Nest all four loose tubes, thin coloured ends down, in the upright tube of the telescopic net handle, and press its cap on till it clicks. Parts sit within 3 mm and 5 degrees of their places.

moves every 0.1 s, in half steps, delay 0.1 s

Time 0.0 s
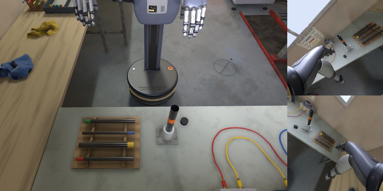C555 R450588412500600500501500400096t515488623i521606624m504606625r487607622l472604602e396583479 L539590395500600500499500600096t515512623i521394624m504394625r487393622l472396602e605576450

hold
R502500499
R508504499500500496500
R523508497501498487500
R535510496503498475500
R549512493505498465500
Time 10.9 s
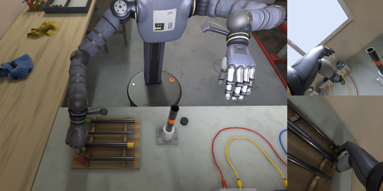C555 R430683310482598500500500400020t515529624i524564625m506564625r490540562l479540556e416647411 L564604330491587451517550585096t515512623i521394624m504394625r487393622l472396602e636598420

Rr500500497l500500498
Rt502525491l500500498
Rr500501498l501498500
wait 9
R500490500
R500476500
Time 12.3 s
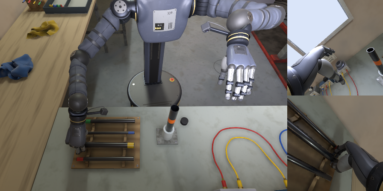C555 R430683310482598500500500400020t515529624i524564625m506564625r490541559l480538554e416647411 L564604330491587451517550585096t515512623i521394624m504394625r487393622l472396602e636598420

R503456501
R506440500499498503500
R516426496493494509500
R526416494488488514500
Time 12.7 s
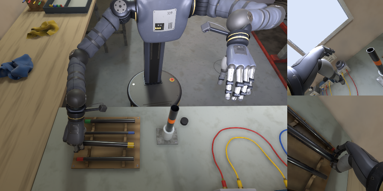C555 R431674310481598499501499400020t515529624i524564625m506563625r490541559l480538554e416644410 L564604330491587451517550585096t515512623i521394624m504394625r487393622l472396602e636598420

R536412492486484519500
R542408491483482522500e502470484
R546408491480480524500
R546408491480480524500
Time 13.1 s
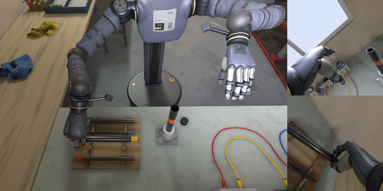C555 R439652308467593483515488402020t515529624i524564625m506563625r490541559l480538554e417637406 L564604330491587451517550585096t515512623i521394624m504394625r487393622l472396602e636598420

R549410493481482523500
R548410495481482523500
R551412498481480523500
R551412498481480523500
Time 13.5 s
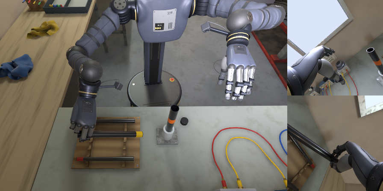C555 R449632306455582465532478408017t515530624i524563625m506562625r490541559l480538554e420632401 L564604330491587451517550585096t515512623i521394624m504394625r487393622l472396602e636598420

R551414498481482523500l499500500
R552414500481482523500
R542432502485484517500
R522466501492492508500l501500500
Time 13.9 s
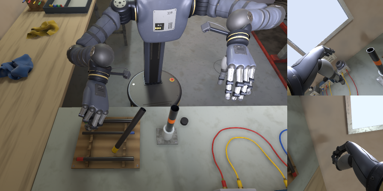C555 R459614305448569449547473416000t516546619i523554623m506552620r490541559l479538554e423628398 L564604330491587451517550585096t515512623i521394624m504394625r487393622l472396602e636598420

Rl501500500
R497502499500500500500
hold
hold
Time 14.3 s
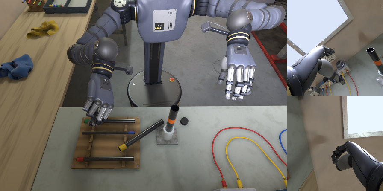C555 R461610305448565445551472419000t516546619i523554623m506552620r490541559l479538554e424626397 L564604330491587451517550585096t515512623i521394624m504394625r487393622l472396602e636598420

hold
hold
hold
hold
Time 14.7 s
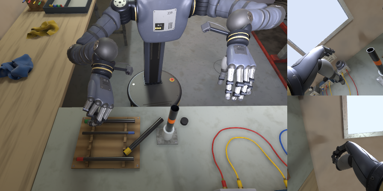C555 R461610305448565445551472419000t516546619i523554623m506552620r490541559l479538554e424626397 L564604330491587451517550585096t515512623i521394624m504394625r487393622l472396602e636598420

R508508510503498497500t500494503i501508503m501510505r500499507l500501504
R519522520506496493500t499475506i501516503m501519505
R531540533511492489500t499472505i501519502l500501504
R543554545516488482500m500514501
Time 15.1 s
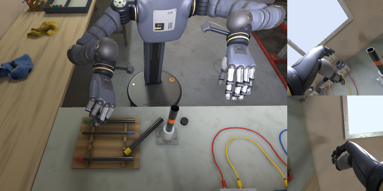C555 R463612307450568446551472419006t516540622i523561625m506561624r490540564l479538557e424628397 L564604330491587451517550585096t515512623i521394624m504394625r487393622l472396602e636598420

R548562553519486479500i500507500
R552566556519484479500l500500501
R554568556519484479500
R554568556521486478500
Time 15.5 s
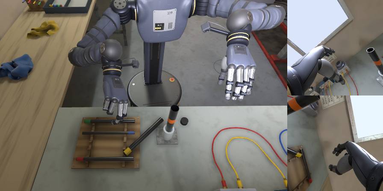C555 R474626318466580451556475421041t515518624i524575625m506575625r490540566l479539559e422634401 L564604330491587451517550585096t515512623i521394624m504394625r487393622l472396602e636598420

R554570556521486478500
R552570556521486478500
R551568555519486479500
R552568552519484479500
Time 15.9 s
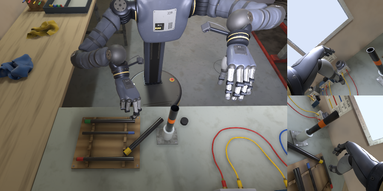C555 R487642331485591462561478424042t515518624i524575625m506575625r490540566l479539560e420643405 L564604330491587451517550585096t515512623i521394624m504394625r487393622l472396602e636598420

R553566545519484479500
R553562532517488480500
R551558518515490483500
R550554505514490486500e518524501
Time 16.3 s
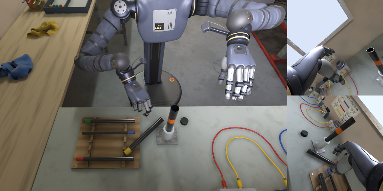C555 R499657341504597474565478428042t515518624i524575625m506575625r490540566l479539560e421651410 L564604330491587451517550585096t515512623i521394624m504394625r487393622l472396602e636598420

R548550500514490486500
R549550497514490486500
R546548496512490486500
R542544496510492487500
